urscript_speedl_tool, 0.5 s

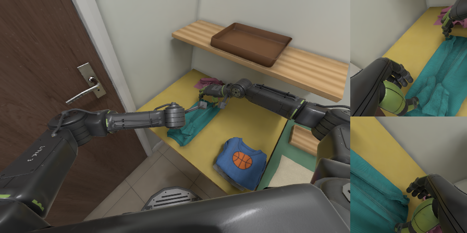R 179 546 504, 0 98 21, -76 -13 64, 68, tips 15 5 125, 21 88 126, 4 88 126, -12 89 121, -28 89 109. L 23 519 357, 22 97 7, 31 -1 -95, 30, tips 15 -24 124, 21 -70 125, 4 -69 125, -12 -70 122, -28 -72 110. Base. Head -8 54. Camera 603, 0 81 59, 100 0 0

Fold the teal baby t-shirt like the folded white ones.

speedl(in_tool([-0.003, -0.010, 0.023, 0.10, 0.07, 0.01]), a=5) # right
rq_move(75) # right
set_thumb([0.000, 0.000, 0.000]) # right
set_index([0.000, 0.000, 0.000]) # right
set_middle([0.000, 0.000, 0.000]) # right
set_ring([0.000, 0.000, 0.000]) # right
set_little([0.000, 0.000, 0.000]) # right
speedl(in_tool([-0.023, -0.007, -0.012, -0.13, -0.04, 0.58]), a=5) # left
rq_move(174) # left
set_thumb([0.000, 0.000, 0.000]) # left
set_index([0.000, 0.000, 0.000]) # left
set_middle([0.000, 0.000, 0.000]) # left
set_ring([0.000, 0.000, 0.000]) # left
set_little([0.000, 0.000, 0.000]) # left
set_base([0.000, 0.000, 0.000])
set_head([0.00, 0.00])
